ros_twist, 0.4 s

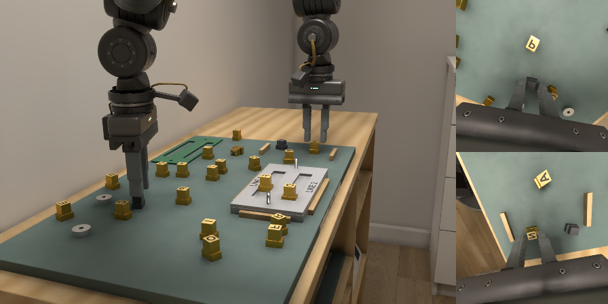R 421 -226 54, 0 0 -100, 100 8 0, 23. L 598 167 53, 0 0 -100, -36 93 0, 23. Base. Camera 165 732 307, 42 -86 -28, -90 -43 -3

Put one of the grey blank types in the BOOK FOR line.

right_twist: {linear: {x: 0.000, y: 0.000, z: -0.028}, angular: {x: 0.00, y: 0.01, z: 0.00}}
right_gripper: {position: 0.000}
left_twist: {linear: {x: 0.001, y: -0.001, z: -0.024}, angular: {x: 0.00, y: 0.01, z: 0.00}}
left_gripper: {position: 0.000}
cmd_vel: {linear: {x: 0.000, y: 0.000}, angular: {z: 0.000}}
